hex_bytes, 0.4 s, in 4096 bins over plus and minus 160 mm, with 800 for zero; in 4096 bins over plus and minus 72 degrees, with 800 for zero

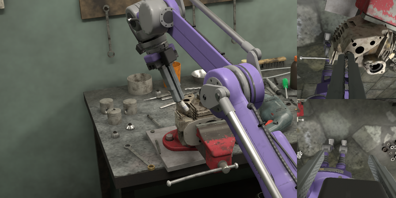R 423 299 1158, 0 100 0, 97 0 25, 80. L 45 521 1230, 34 93 -14, 74 -16 66, 5. Camera 1576, -3 39 92, 100 7 0

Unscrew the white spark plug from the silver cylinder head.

8008008008008008000007F88058107F5810333FFF
